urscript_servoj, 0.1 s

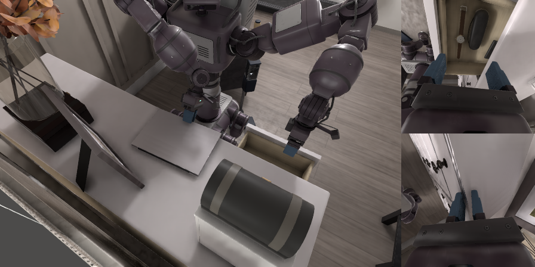R joints 138 12 -109 109 -100 56 35, 462 164 1089, 57 5 -82, 82 7 57, 17. L joints 47 129 -61 119 114 -57 -85, 383 562 1122, 12 0 -99, 99 0 12, 83. Torso joints 248. Camera 941 524 1829, -49 -31 -82, -53 85 -1
servoj([2.4005, 0.2104, -1.9097, 1.8978, -1.7440, 0.9754, 0.6079]) # right
rq_move(210) # right
servoj([0.8163, 2.2545, -1.0672, 2.0812, 1.9921, -0.9895, -1.4854]) # left
rq_move(30) # left
set_torso([0.248])

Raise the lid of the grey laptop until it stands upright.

servoj([2.3951, 0.2125, -1.9133, 1.8877, -1.7434, 0.9723, 0.5955]) # right
servoj([0.8160, 2.2535, -1.0666, 2.0807, 1.9916, -0.9901, -1.4848]) # left
